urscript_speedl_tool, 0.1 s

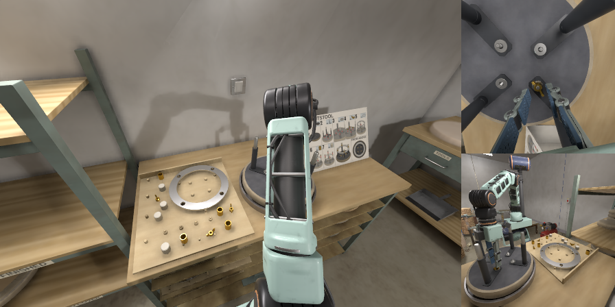R 253 555 663, 2 100 6, -62 -3 78, 34. Base. Camera 679, 0 61 79, 100 0 0

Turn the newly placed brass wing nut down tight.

speedl(in_tool([0.005, -0.002, 0.069, 0.02, 0.02, -0.70]), a=5)
rq_move(192)
set_base([0.000, 0.000, 0.00])
